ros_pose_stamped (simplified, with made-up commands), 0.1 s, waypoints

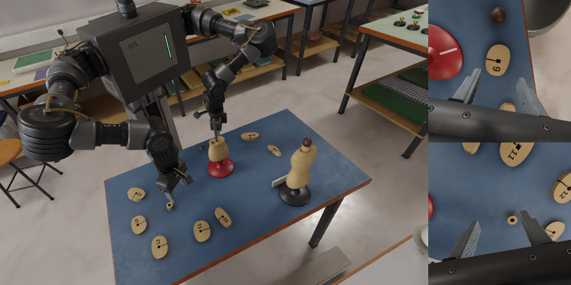R 480 -240 122, 0 1 -100, 34 -94 -1, 67. L 350 98 79, 0 0 -100, -65 76 0, 59. Base. Camera 947 -413 809, -55 44 -71, 70 70 -11
right_pose: {position: {x: 0.4804, y: -0.2396, z: 0.1218}, orientation: {x: -0.985, y: -0.171, z: 0.000, w: 0.003}}
right_gripper: {position: 0.0669}
left_pose: {position: {x: 0.3499, y: 0.0983, z: 0.0792}, orientation: {x: 0.346, y: -0.938, z: -0.002, w: 0.001}}
left_gripper: {position: 0.0589}
base: {forward: 0.0000, left: 0.0000, turn_left: 0.000}

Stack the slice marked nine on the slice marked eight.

right_pose: {position: {x: 0.4803, y: -0.2381, z: 0.1222}, orientation: {x: -0.985, y: -0.171, z: 0.000, w: 0.002}}
left_pose: {position: {x: 0.3479, y: 0.0900, z: 0.0621}, orientation: {x: 0.348, y: -0.938, z: 0.002, w: 0.005}}
base: {forward: -0.0009, left: 0.0000, turn_left: 0.000}
